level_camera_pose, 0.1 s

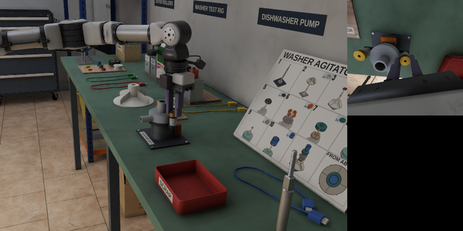R 14 340 936, 1 100 1, 68 0 -73, 26. Camera 448, 1 35 94, 100 -4 0
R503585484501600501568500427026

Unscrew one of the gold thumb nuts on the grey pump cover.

R503585484501600501595499468000
